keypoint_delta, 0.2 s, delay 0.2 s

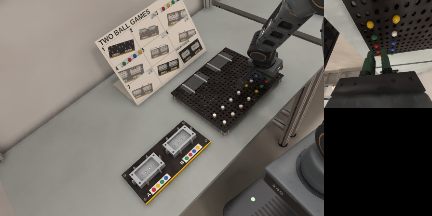R 253 701 640, 26 93 24, -67 0 74, 18. Base. Camera 751, -15 78 60, 98 19 0

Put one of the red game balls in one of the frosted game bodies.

R509511506503498502503498502 B500500500
